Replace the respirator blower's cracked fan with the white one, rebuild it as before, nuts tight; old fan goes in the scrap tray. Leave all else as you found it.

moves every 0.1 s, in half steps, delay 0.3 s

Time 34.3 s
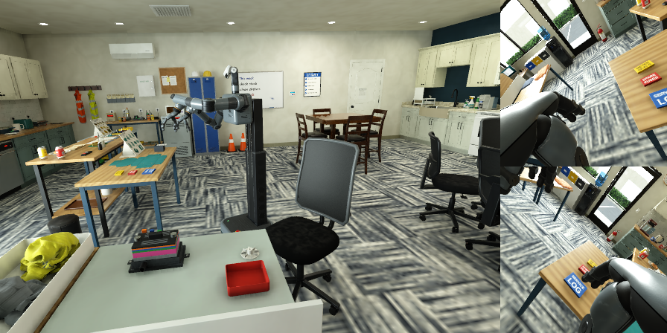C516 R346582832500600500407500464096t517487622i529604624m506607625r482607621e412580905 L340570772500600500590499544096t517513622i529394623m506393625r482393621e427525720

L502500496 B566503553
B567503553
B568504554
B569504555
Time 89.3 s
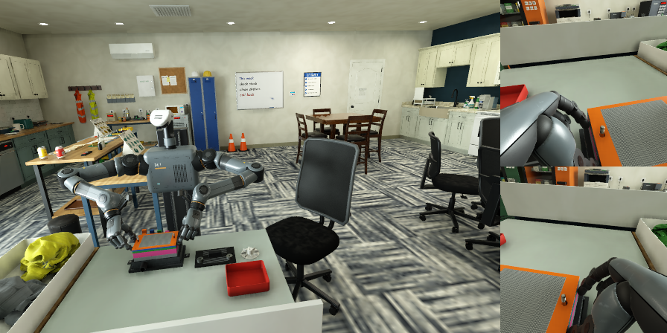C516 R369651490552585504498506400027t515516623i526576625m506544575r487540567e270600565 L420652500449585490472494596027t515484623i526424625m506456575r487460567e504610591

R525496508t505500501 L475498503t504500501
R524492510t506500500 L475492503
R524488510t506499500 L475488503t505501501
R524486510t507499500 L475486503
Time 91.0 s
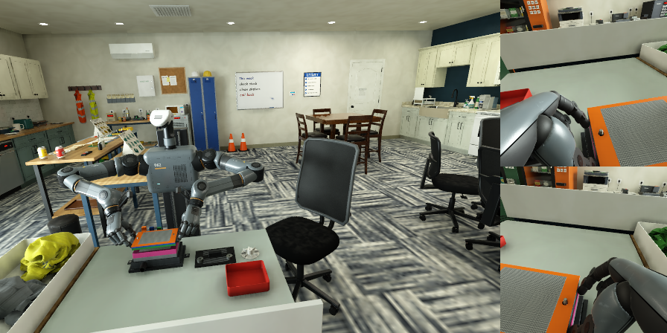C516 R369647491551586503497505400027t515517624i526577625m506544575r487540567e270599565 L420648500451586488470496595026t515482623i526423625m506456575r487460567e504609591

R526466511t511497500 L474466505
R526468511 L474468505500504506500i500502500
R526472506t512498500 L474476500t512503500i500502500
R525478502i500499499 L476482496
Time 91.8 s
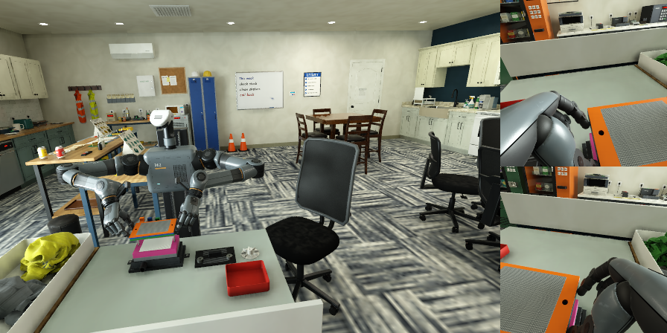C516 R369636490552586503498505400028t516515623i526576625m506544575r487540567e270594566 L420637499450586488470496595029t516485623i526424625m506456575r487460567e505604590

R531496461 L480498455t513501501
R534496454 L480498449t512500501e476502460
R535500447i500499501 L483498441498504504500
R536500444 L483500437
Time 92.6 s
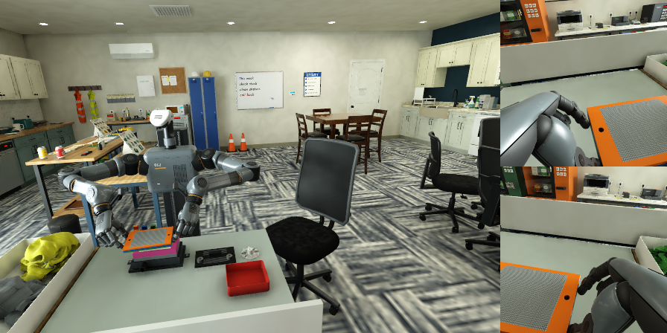C516 R371636469552585503498505400027t517517624i526577625m506544575r487540567e279597554 L423637478450586489471495596028t518485624i526423625m506456575r487460567e498604579

R537538452e548520468 L480538444
R536546459e546522472 L479546450t508499500
R535552467e545528475 L478552459
R535554473i500497500 L476556464
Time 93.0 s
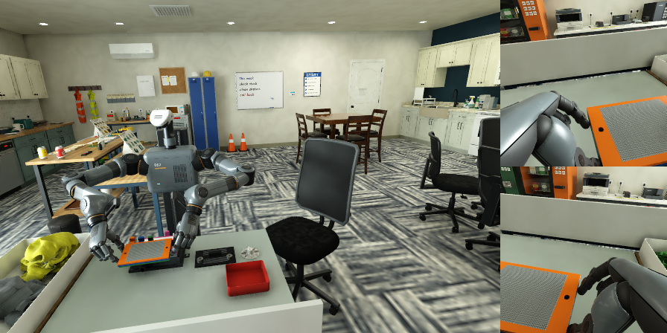C516 R373641454552585503498505400027t517517624i526577625m506544575r487540567e287601547 L424642464450586489471495596028t518485624i526423625m506456575r487460567e491607571

R533556483 L474558474
R534554492t510497500 L475554483t507499501
R532548500 L473548491
R530542506t509498500 L471542497t507499500e482518492
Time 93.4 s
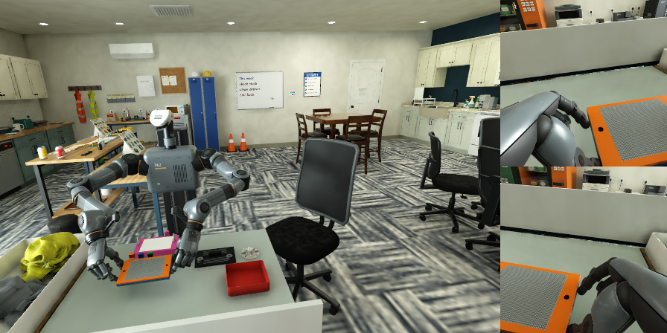C516 R374654446552585503498505400027t518516624i526577625m506544575r487540567e295606543 L426654455450586489471495596028t518484624i526423625m506456575r487460567e484611566

R529534508 L470534499497504503500
R531524508 L471524501
R530514510t508499500 L471514501t507500500
R528506510t507499500 L470506500
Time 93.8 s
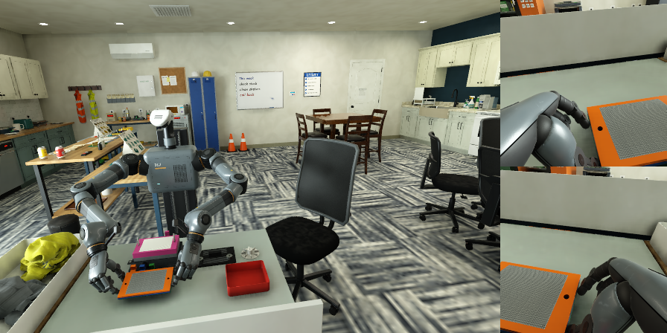C516 R374664444552585502498504400028t518515623i526576625m506544575r487540567e299611542 L426665453450586489471495596028t517484624i526423625m506456575r487460567e481616565

Li500503500
Ri500498500
Rt506499501
L471496501
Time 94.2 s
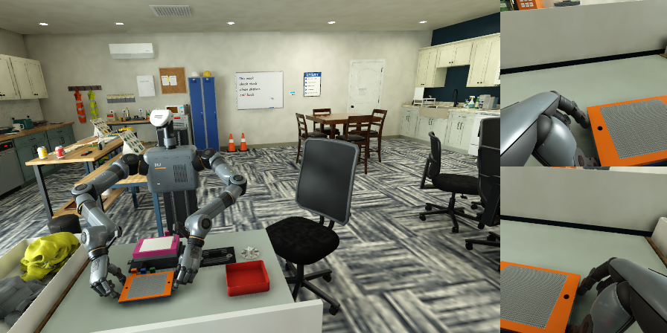C516 R374668444552585502497504400028t519515623i526576625m506544575r487540567e300613542 L426668453450586489472496596028t517484623i526423625m506456575r487460567e480617565

R531496508
R531498508 L471500501t506500501
R529502508t505499500 L471504501i500504499
R529506508 L470506500
R529506508t505500500 L470508500
R531506508 L471508501
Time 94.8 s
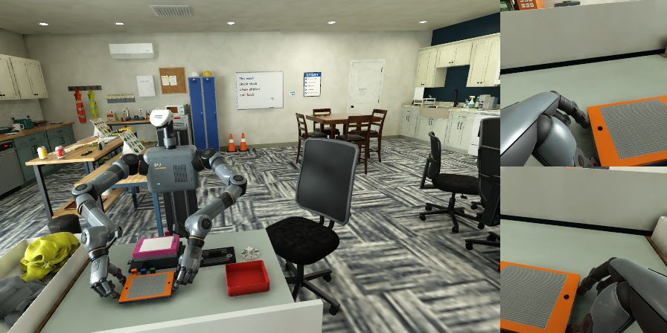C516 R374668444552585502497505400028t518516624i526576625m506544575r487540567e300614542 L426669454450586489471496596028t517484624i526423625m506456575r487460567e480618565

R528506510 L473506502
R522506509i500499500 L478504502t506498500
R517506507 L487502501i500503500
R507506505 L495502502
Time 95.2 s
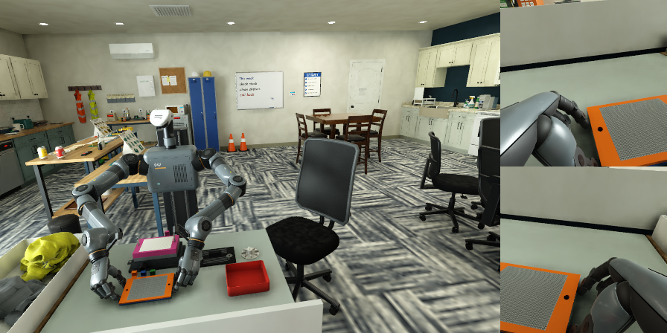C516 R374670444552585502497504400028t517516624i526576625m506544575r487540567e301615542 L426671454450586489471496596028t517485624i526424624m506456575r487460567e480619565

R497506503 L503502503
R485504500t503498501 L516500504t504499500i500501500
R474496500 L528494505t501500500i500498501
R472472510t498499500i500501500e471476507 L526470515t498500500
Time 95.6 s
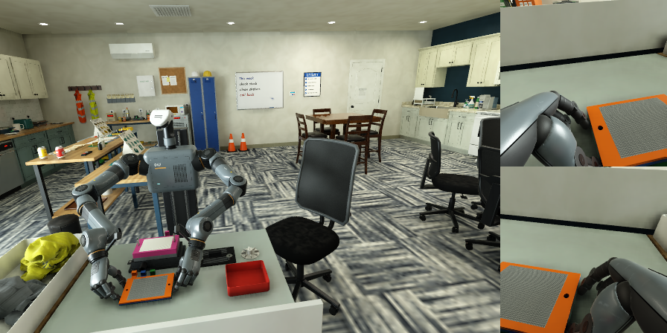C516 R373670444553585503499504400026t520517624i526576625m506544575r487540567e300615542 L426671454449585489473496596026t519483624i526426625m506456575r487460567e480619566

R477444523t496501500 L514444529t495501500i500498500
R480426533t496501499 L508428538
R482424538 L507428542e539464525
R484440550 L502444553502500501500e541468532
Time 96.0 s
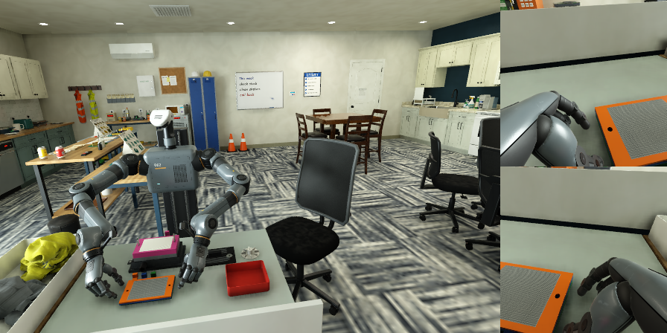C516 R368664446554584503499504400028t520515624i526576625m506544575r487540567e294611545 L431665457449585489473496596026t520483624i526424625m506456575r487460567e486616570

R485460567502500501500t499500500 L495462569e543480544
R486480587 L490482587e544488555
R489492599503500499500 L485494600502500501500e544490561
R490502604 L483502603504500502500
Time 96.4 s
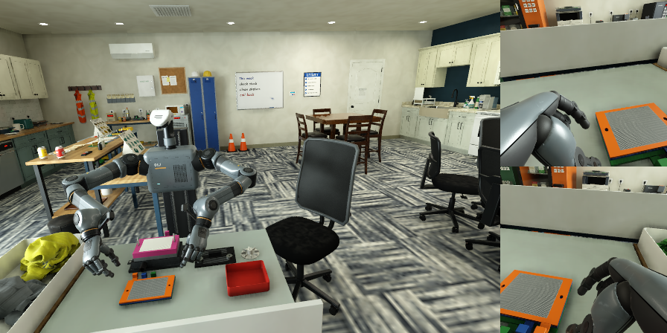C516 R365651458553585503499505400027t517516623i526576625m506544575r487540567e283604551 L431652469449585489472496596027t517484624i526424625m506456575r487460567e496610577

R492506598 L483508595
R500516580 L480520576502502501500
R508526560 L477528555
R510524539 L481526535
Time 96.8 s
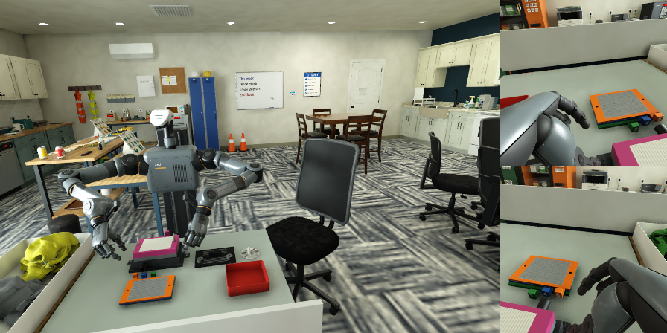C516 R363650477553585503498505400027t517516624i526576625m506544575r487540567e274601561 L429651488448585489472495596027t517484624i526424625m506456575r487460567e502609587

R506516522 L487518521
R504508512 L492510508
L497504503
hold
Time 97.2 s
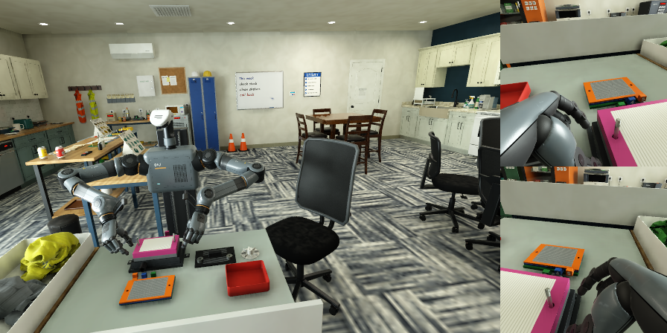C516 R364655489553585504499506400027t517516624i526576625m506544575r487540567e269601568 L424656500448585490473495596027t517484624i526424625m506456575r487460567e505611594

hold
R504506500
R511510500502502501500e506502490 L500500500
R514514502e510508487 L494506498500502500500
R515514500 L488512497502504501500
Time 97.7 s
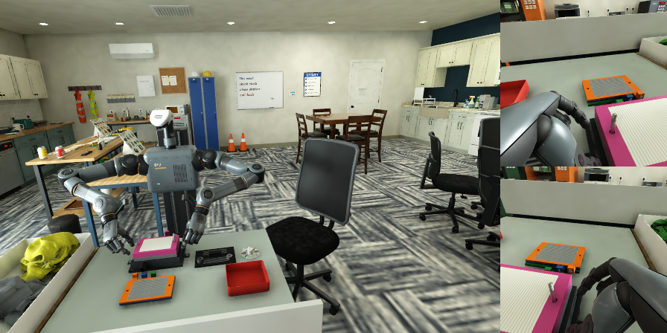C516 R364656490553585504499506400027t517516624i526576625m506544575r487540567e269602568 L424657500448585490473494596027t517484624i526424625m506456575r487460567e505612595

R514510502 L484514498
R514504502 L482512497500502500500
R514500503 L483506499
R514500503 L483500499
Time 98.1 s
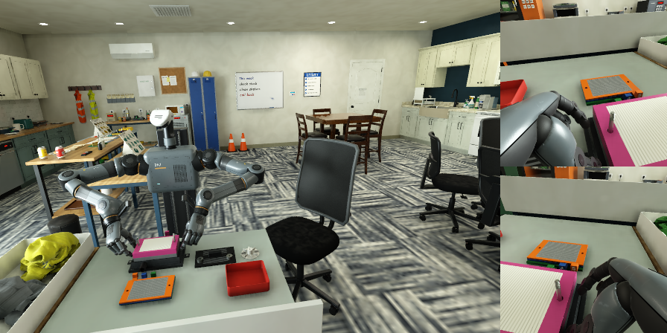C516 R367659490553585505498507400027t517516624i526576625m506544575r487540567e270604566 L423658500448585491474494596027t517484624i526424625m506456575r487460567e505613594

R520500504 L478500500
R522500505501498498500t502500500 L474500500
R523500507t503500500 Li500498501
R522498509t504500500 L473500502
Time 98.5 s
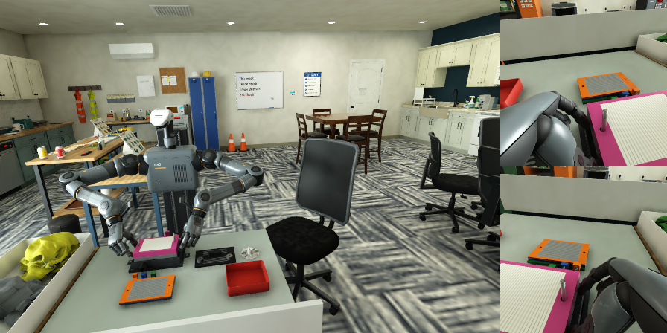C516 R369659490552585504497507400027t515516623i526576625m506544575r487540567e271605565 L420660499449585491474494596027t516484624i526424625m506456575r487460567e503615592

R521494511t505499500 L474496505t502500500
R523490512t505499501 L474490505
R523482512t506498501 L476482505e499488491
R523476512 L476474505t503502500
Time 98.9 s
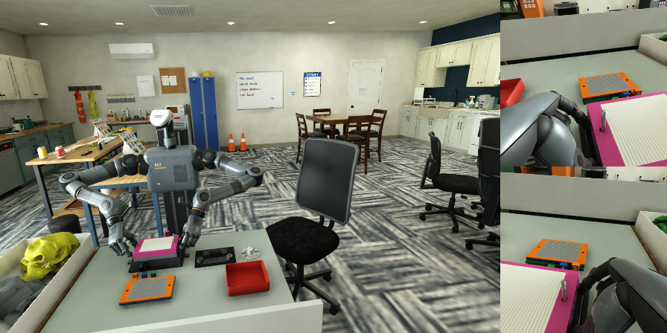C516 R369659490551586504495507400027t514517623i526577625m506544575r487540567e272606564 L420660499449586491472494596027t515483624i526424625m506456575r487460567e503616591

R522470509t507498501 L476468505t504503500
R522466509 L474464505
R522464509t507497500 L475462503t505504500
R522464509 L475464503
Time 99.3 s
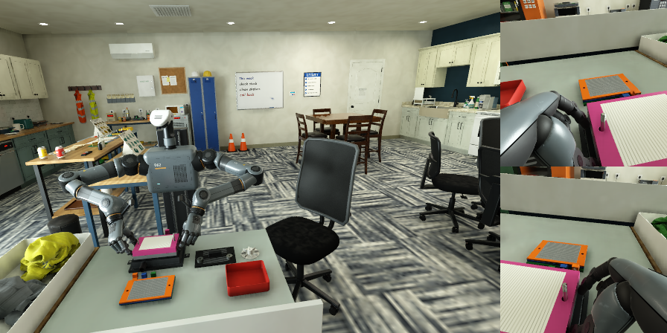C516 R369656490551586504495507400026t515517623i526577625m506544575r487540567e271604565 L420657500450586491472494596026t515482623i526423625m506456575r487460567e503613591

R523472507t508497500 L476472505
R525480508 L476480505t506504501
Rt508497501 Lt506505501i500501500
R522494509t509497501 L475494503
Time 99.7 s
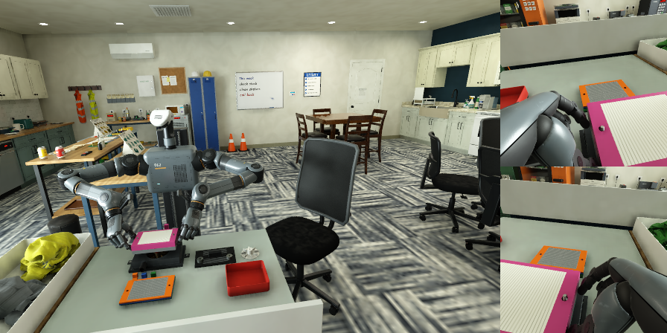C516 R369650490551586504495507400027t515517623i526577625m506544575r487540567e271601565 L420651500450586491472494596026t515482623i526423625m506456575r487460567e504610591

Lt507505501
Lt507505501
Rt510497501 L476494505
R524492510 L476490505t508505501
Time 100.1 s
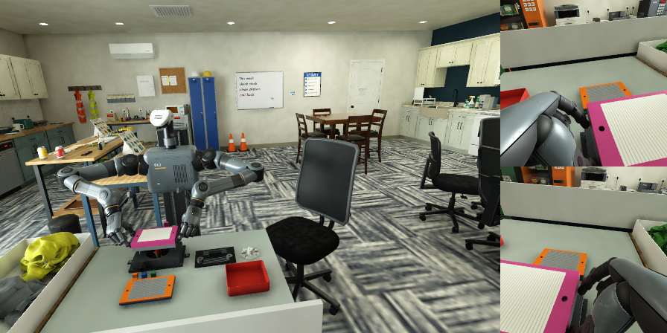C516 R369648490551586504496507400027t515517623i526576625m506544575r487540567e270599565 L420649500450586491472494596026t515483623i526423625m506456575r487460567e504609591

R522486509 L474484505
R521478511t511497501 L474476505498506504500
R523470512498496495500t511497500i500500501 L474468506t508505501
R524464510 L475462507
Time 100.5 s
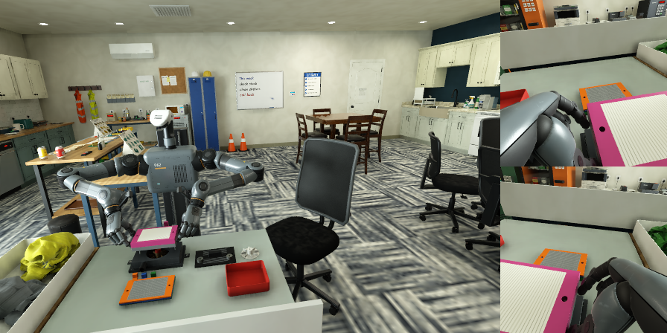C516 R369647490551586504496507400027t515517624i526576625m506544575r487540567e270599565 L420648500450586491473494596027t515483623i526424625m506456575r487460567e504608591

R522460509t512496500 L474460505t509505501
R523462507 L475464503498506504500
R524466504 L477466499
R526474495t513497501 L478474491
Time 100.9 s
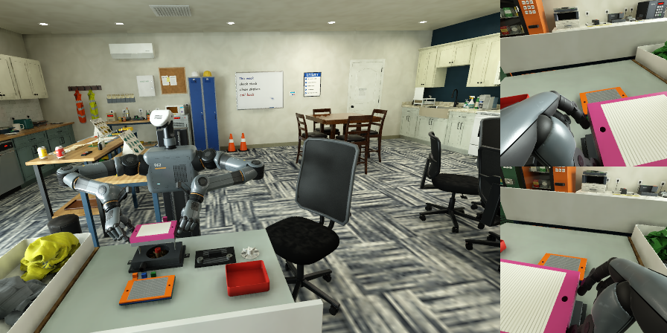C516 R369641490551586503496506400027t515517623i526576625m506544575r487540567e270597565 L420641500450586491473494596027t516484624i526424625m506456575r487460567e505606590

R527482487 L477482482i500499500
R528490475i500501500e520504473 L478488469t509504500e485500472
R530496465 L479494461i500498500
R531496456t514497500 L481498451i500498501
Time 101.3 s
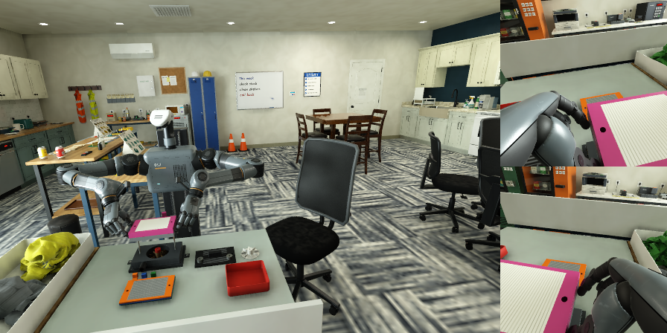C516 R369635488552586503496506400027t515516624i526575626m506544575r487540567e270594565 L420636498450586491474494596027t516484624i526424625m506456575r487460567e504603589

R533498451i500502499 L482498445
R533498446 L482496443
R533498446 L482498445498502506500t510505501
R532498453500498496500t514498500 L479502450
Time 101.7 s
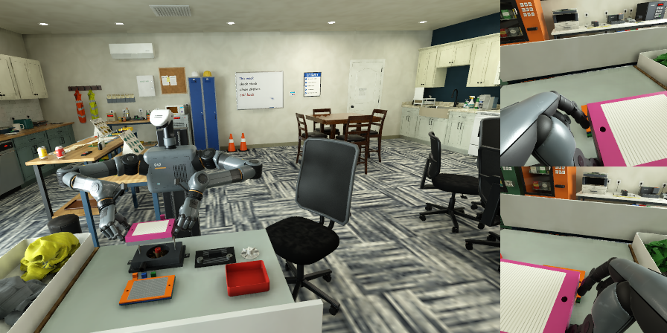C516 R370634479552585504497506400027t516516624i526576625m506544575r487540567e274595560 L422635488450586492474494596027t516484623i526424625m506456575r487460567e501603584

R532500459 L479504457
R531500472t505502500i500499500m500500499r500500499 L477502467i500498500
R529500482t502504500i500498500m500500497r500500497 L477502477
R529500493 L475500487
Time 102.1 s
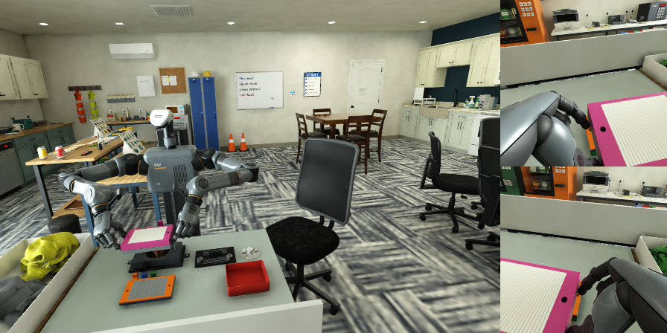C516 R371635466552585505498507400028t516515623i526576624m506544575r487540567e281598552 L423636476450586492474494596027t516484624i526424625m506456575r487460567e496604577

R528498501t503503500i500496500m500500497r500500497 L474498494
Rt504502500m500500497r500500497
Lt508502500i500497500
hold
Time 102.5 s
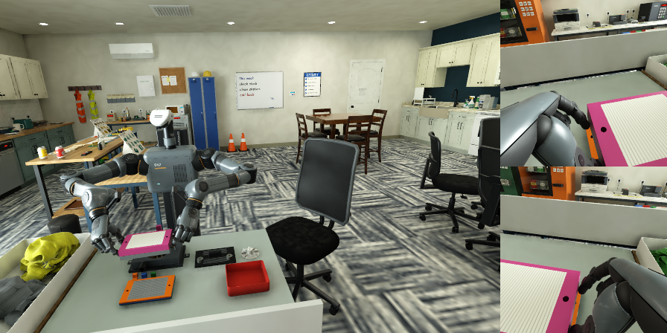C516 R372636461552585504496507400026t513518623i526579624m506544572r487540564e285600549 L424637471450586491473494596029t518486624i526425625m506456575r487460567e494605574

Lt508501500i500496500
R525498508
R527500503499494497500 L476498495t507500500e491498490
R528500496 L477502486t502497499i500502500m500500499e488498487
R530506484499494497500 L480510475500506506500t500496499i500503500m500500497r500500497
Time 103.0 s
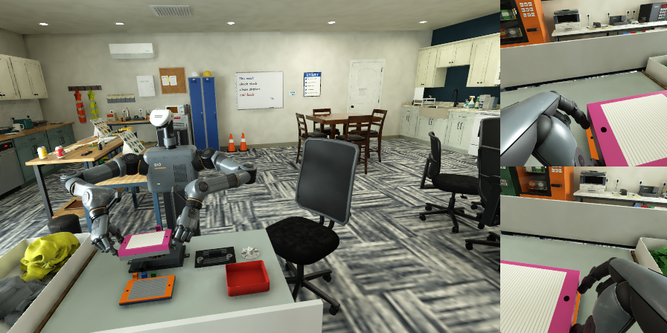C516 R372636460552585503495507400025t512520623i527580625m506544570r487540562e285600549 L424637470450586491473495596029t518486624i526424624m506456575r487460567e493605573

R532514474498496499500e530508480 L483520463t500496500i500504500
R533526466e539506473 L484530455498506506500m500500497r500500497
R533536462499496497500e543518474 L483536452498508506500t500497500m500500497r500500497
R532542464e544526477 L482544456m500500497r500499498
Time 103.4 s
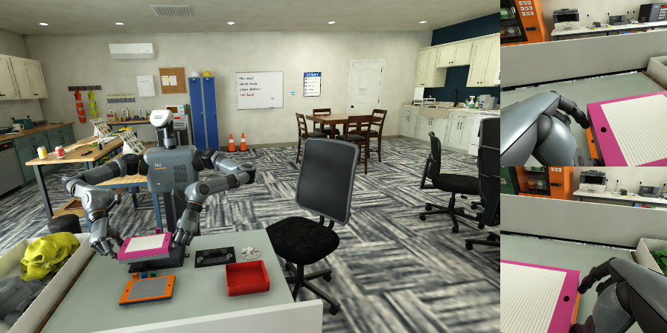C516 R373638455550586503494506400025t513519623i526578624m506544570r487540562e289601546 L425639465448585491474494596027t517483623i526424624m506456573r487460565e491606570

R531548467500496496500m500500499r500501499e543526479 L479550461i500502500
R531552478r500501500 L477552471497508503500i500501500m500501500
R529550488 L475552481t501500500m500500501r500500501
R529546499t503500500i500497500m500500501r500500501 L475546492t501501500i500501500m500500502
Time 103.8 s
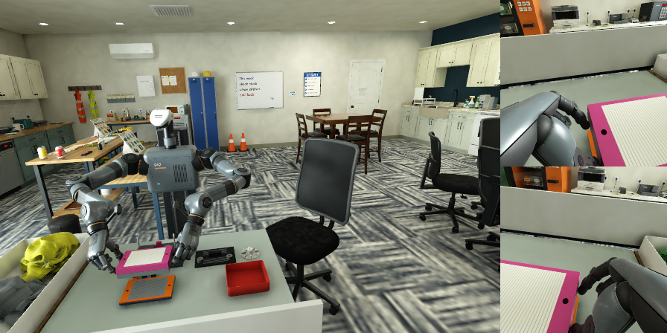C516 R374646447550587502493507400025t514519623i526577624m506544570r487540562e295604543 L426648455447585492474494596024t516481623i526425624m506456570r487459562e486608566

R527540507t503499501 L474538500r500501502
R527530509i500498501m500500502r500499501 L473530502
R525520508m500500502r500500501 L471522503i500500501m500500501
R525510508i500498500r500500502 L471510503
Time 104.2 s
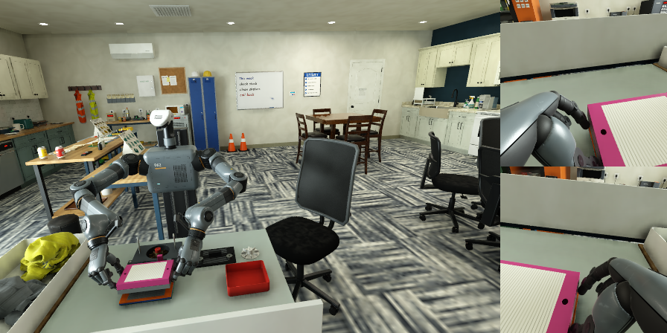C516 R375659443550587502493507400024t514519623i526577624m506544570r487541562e300610541 L427660452448585491475494597024t516481623i526425624m506456571r487459563e480614564

R527504509 L473504502m500500501
R527500509t503498500i500499500m500500501 L473502502r500500501
R527502509 L472502504
R527502507m500500501 L472504504
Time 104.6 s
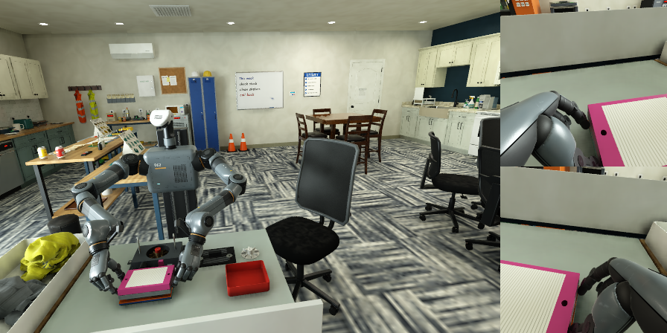C516 R375662443550587502492506400024t514519623i526576625m506544571r487541564e301612541 L427664451448585491475495597024t516481623i526424625m506456572r487460564e480616564

R527504507 L471506501t501502501
R527506509 L471506501
R527506509 L471504503
hold
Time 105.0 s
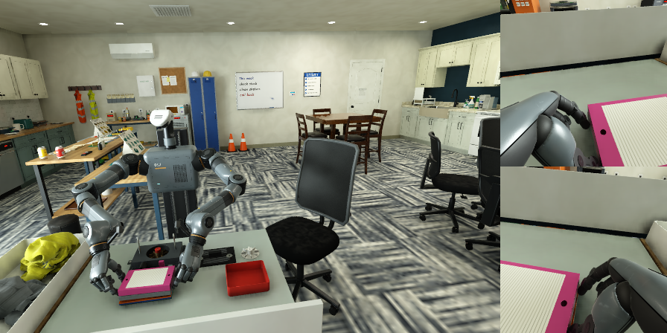C516 R375663443550587502493506400025t515519623i526577625m506544572r487541564e301612541 L427665452448585491475495597024t516481623i526424625m506456572r487460565e480616564

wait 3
R525502508 L473500502
R519502506 L480500502
R511500505 L486500503
R502500505 L496500505
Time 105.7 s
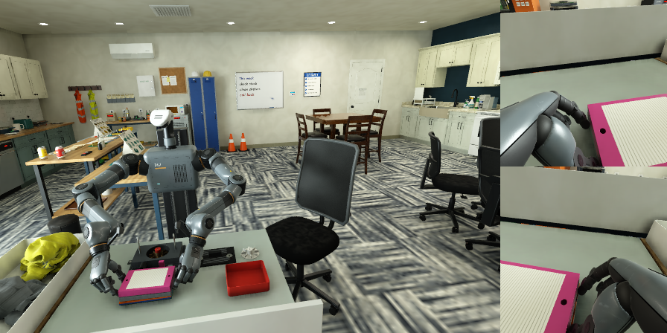C516 R375664443550586502493506400025t515518623i526577625m506544573r487541564e301613541 L427666452448585491475495597025t516482624i526424625m506456572r487460565e479617564

R492500503 L505498504
R480500501 L519498506
R468492498t500498500i500501500m500500502r500499503 L533490505t500501500i500499500m500500503r500500502e518484508
R471458501i500501500e476472505 L529458508
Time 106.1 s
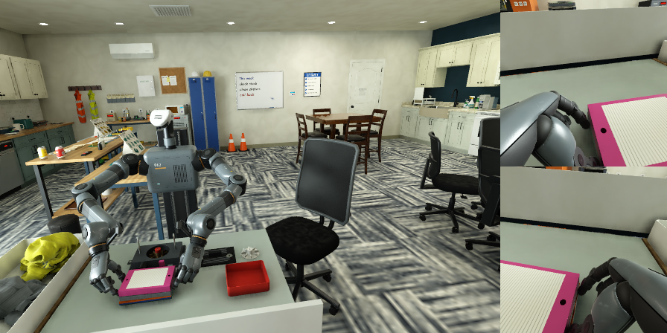C516 R374664444551586503495506400025t517518623i526576625m506544573r487541564e300613542 L427666452446584492477495597026t517483624i526424625m506456572r487460565e480617565

R480426507m500500502e472456506 L517426511m500500502
R483416510 L511416515
R485426509 L510424513
R491448505 L506446507
